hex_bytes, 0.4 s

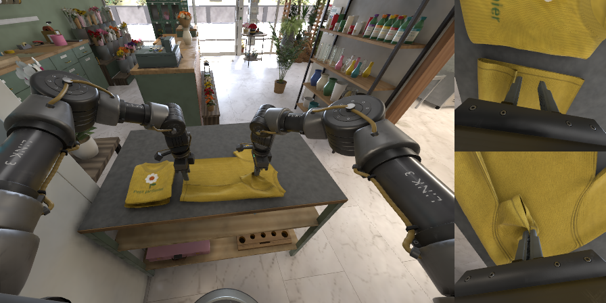R 133 567 473, 0 100 0, -6 0 100, 3. L -177 561 455, 1 100 0, -6 0 100, 33. Base. Camera 1403, 0 68 73, 100 0 0

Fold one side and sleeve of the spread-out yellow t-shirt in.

7FC8B881D8067FD801F67800800800800800800B22800800800
